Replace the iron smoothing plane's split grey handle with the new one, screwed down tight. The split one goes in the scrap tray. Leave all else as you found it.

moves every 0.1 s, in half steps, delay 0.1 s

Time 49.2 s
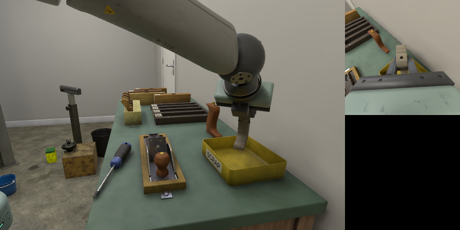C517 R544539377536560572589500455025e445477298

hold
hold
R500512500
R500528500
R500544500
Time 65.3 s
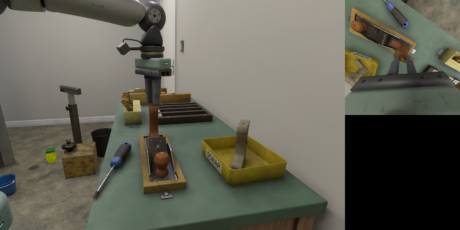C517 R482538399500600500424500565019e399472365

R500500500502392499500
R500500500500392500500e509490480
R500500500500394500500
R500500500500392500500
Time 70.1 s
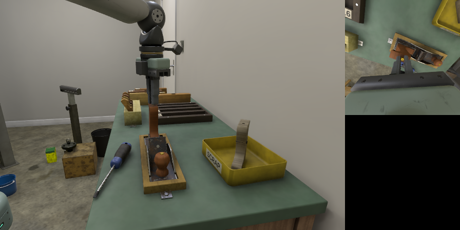C517 R482538399500600500553500415009e409464348

R500500500500608500500e486506521
R500500500500608500500
R500500500500608500500
R500500500500608500500
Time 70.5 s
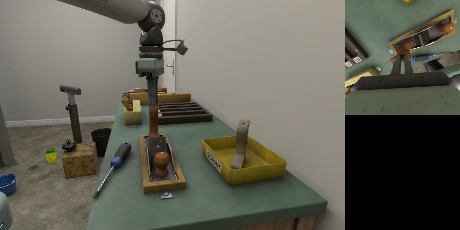C517 R482538399500600500473500404009e406465352

R500500500500606500500
R500500500500606500500e486508524
R500500500500608500500
R500500500500608500500
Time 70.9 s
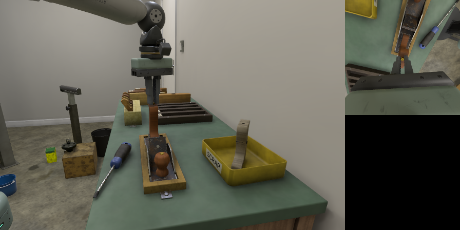C517 R482538399500600500411500455009e403467356

R500500500500608500500
R500500500500608500500
R500500500500608500500e485516530
R500500500500608500500
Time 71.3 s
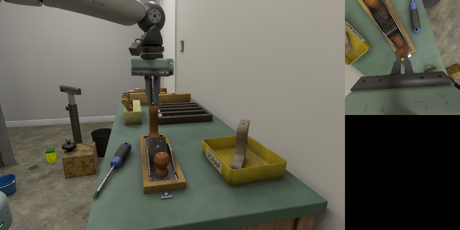C517 R482538399500600500407500537009e401469361

R500500500500600500500
R500500500500560500500
R500500500500520500500
hold
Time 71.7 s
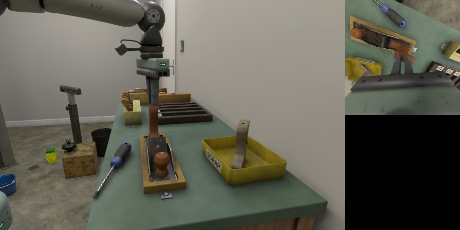C517 R482538399500600500442500582009e398472366

hold
R500500500500500500510
hold
hold
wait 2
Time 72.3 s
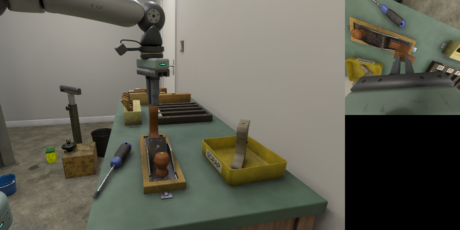C517 R482538399500600500443500582019e398472366

hold
R500500500500492500500
R500500500500454500500
R500500500500412500500
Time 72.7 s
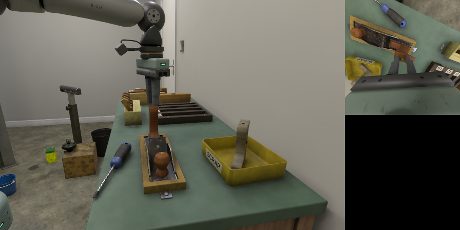C517 R482538399500600500437500578019e398472366

R502500499500394500500
R500500500500392500500
R500498500500392500500e512490480
R500500500500392500500
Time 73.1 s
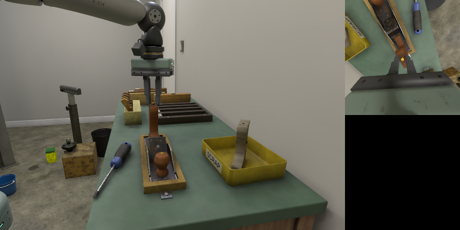C517 R482538399500600500400500509019e401469360

R500500500500392500500
R502500499500392500500
R500500500500394500500
R500500500500394500500
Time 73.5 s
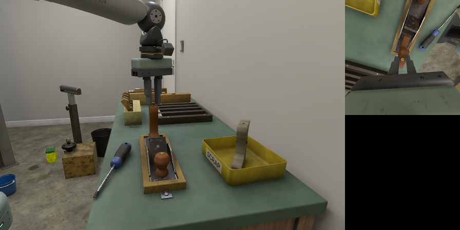C517 R482538399500600500427500432019e404467355

R500500500500392500500
R500500500500392500500
R500500500498392501500e510498490
R500500500498392501500
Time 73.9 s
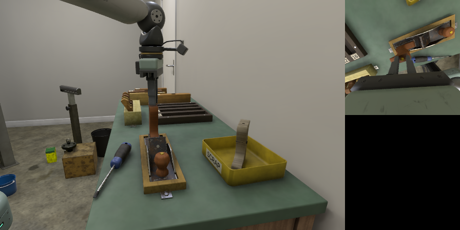C517 R482538399500600500501500400019e407465351

R498500501500392500500
R500498500500392500500
R500500500500392500500
R500500500500394500500
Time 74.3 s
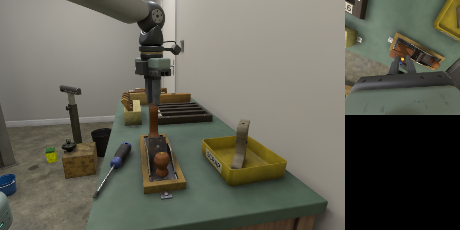C517 R482538399500600500575500434019e409464348

R500500500500392500500
R500500500500392500500e508500491
R502500499500392500500
R500500500500392500500
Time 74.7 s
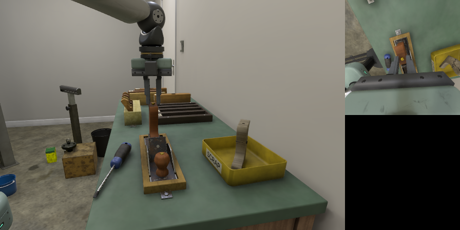C517 R482538399500600500599500511019e412464344

R500500500500394500500
R498500501500392500500
R500500500500392500500
R502500499498392501500
